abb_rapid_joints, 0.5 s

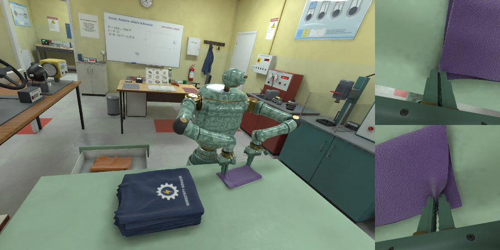R joints 93 30 -100 109 -133 90 47, 462 -93 803, 7 4 -100, 14 -99 -3, 6. L joints 98 39 -109 126 -133 83 73, 397 128 805, 6 -7 -100, 12 -99 8, 3. Torso joints 246. Base. Camera 1165 -594 1459, -87 28 -41, 25 96 13
T_ROB_R: MoveAbsJ [92.9,30.3,-100.4,109.1,-133.0,90.3,47.0], vmax, fine, tool0;
T_ROB_R: g_MoveTo 5.8;
T_ROB_L: MoveAbsJ [98.2,39.3,-109.3,125.7,-132.8,83.1,72.9], vmax, fine, tool0;
T_ROB_L: g_MoveTo 2.5;
Set_torso [245.9];
Set_base [0.0,0.0,0.0];

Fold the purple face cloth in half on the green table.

T_ROB_R: MoveAbsJ [92.6,30.1,-100.7,109.1,-133.3,90.2,47.2], vmax, fine, tool0;
T_ROB_R: g_MoveTo 7.3;
T_ROB_L: MoveAbsJ [97.8,39.4,-109.5,126.5,-133.6,83.2,73.8], vmax, fine, tool0;
T_ROB_L: g_MoveTo 5.4;
Set_base [0.2,0.2,0.0];
